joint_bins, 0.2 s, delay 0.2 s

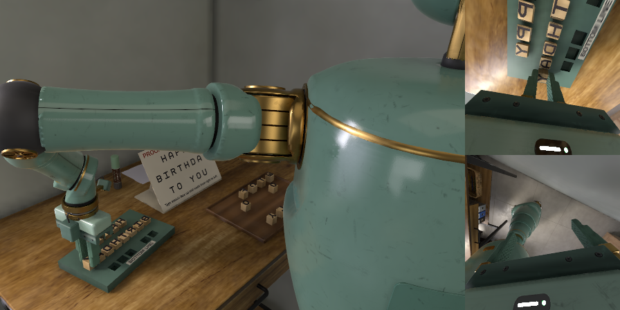R joints 4 140 3 137 151 -69 54, 272 -309 317, 0 0 -100, 0 -100 0, 110. L joints 69 116 -111 110 -111 56 -45, 129 586 43, 0 1 -100, -41 -91 -1, 19. Torso joints 512. Base. Camera -517 249 643, 89 6 -46, 8 -100 3

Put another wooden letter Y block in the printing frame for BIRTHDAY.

128 128 128 128 128 128 128 255 128 128 127 128 128 127 128 0 128 128 128 128
